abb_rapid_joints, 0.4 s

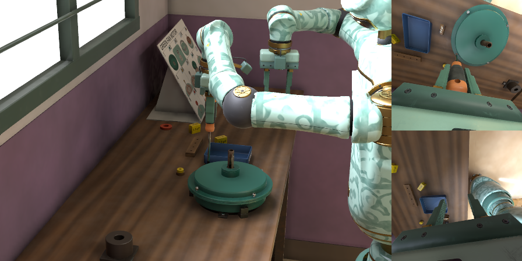R joints 118 75 -91 132 -119 120 -83, 381 -310 191, 0 0 -100, -99 -17 0, 52. L joints 99 1 -70 76 134 -140 -53, 529 -27 201, 2 1 -100, -2 100 1, 32. Torso joints 233. Base. Camera 243 1558 801, 19 -91 -37, -98 -21 1
T_ROB_R: MoveAbsJ [117.5,75.1,-91.0,132.1,-119.1,120.0,-83.0], vmax, fine, tool0;
T_ROB_R: g_MoveTo 52.3;
T_ROB_L: MoveAbsJ [99.1,1.5,-69.6,75.6,133.6,-140.2,-53.2], vmax, fine, tool0;
T_ROB_L: g_MoveTo 32.4;
Set_torso [232.6];
Set_base [0.0,0.0,0.0];

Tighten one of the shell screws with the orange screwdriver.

T_ROB_R: MoveAbsJ [117.3,75.0,-91.1,132.0,-119.2,119.8,-82.8], vmax, fine, tool0;
T_ROB_L: MoveAbsJ [97.7,1.1,-68.2,75.2,133.3,-142.3,-107.6], vmax, fine, tool0;
T_ROB_L: g_MoveTo 22.6;
Set_torso [233.6];
Set_base [-0.1,0.1,0.0];
